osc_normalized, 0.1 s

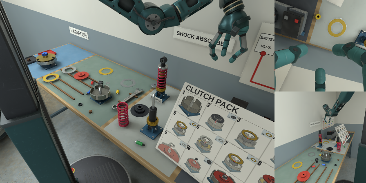R 590 -228 1142, 0 -1 -100, -17 98 -1, 46, tips 0 -31 152, 27 16 152, -27 15 152. Base. Camera 4 -621 1442, 38 71 -60, 88 -48 0

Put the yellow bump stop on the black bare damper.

[0.001, 0.000, -0.034, 0.000, 0.000, 0.000, 0.37, 0.000, 0.000, 0.000, 0.000, 0.000, 0.000, 0.000, 0.000, 0.000, 0.000, 0.000, 0.000]
